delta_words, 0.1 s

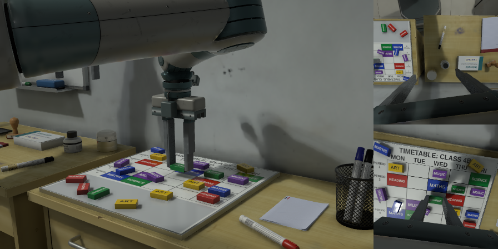R -25 314 979, 0 100 0, 80 0 -60, 43. L -323 114 1227, 0 100 0, -88 0 48, 128. Base. Camera 1107, -1 22 98, 100 3 0

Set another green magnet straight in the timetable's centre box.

R down 13 near 1 ccw 1 close 3 L right 0 B500500500
